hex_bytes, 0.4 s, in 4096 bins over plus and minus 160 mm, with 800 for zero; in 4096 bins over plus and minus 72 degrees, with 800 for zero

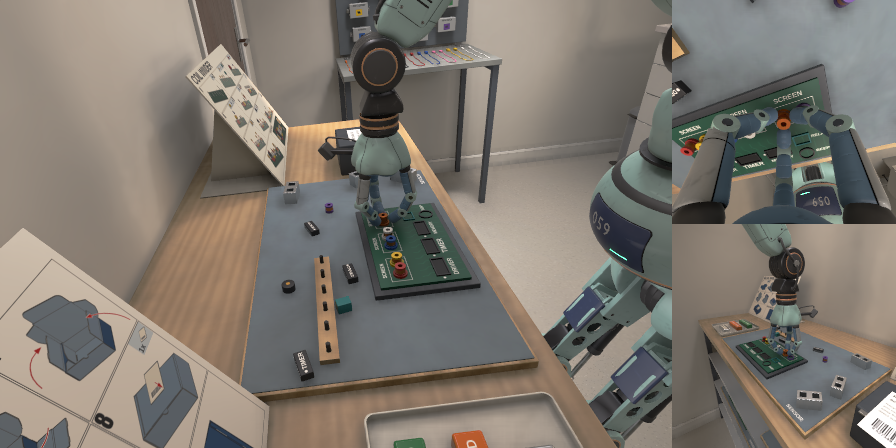R 47 371 623, 0 100 0, 71 0 70, 18, tips 0 -17 146, 14 8 145, -16 9 146. Base. Camera 417, -5 52 85, 100 9 0

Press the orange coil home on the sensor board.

7F387E741800800800D7A8007E380D81A80A8097F380580E800800800
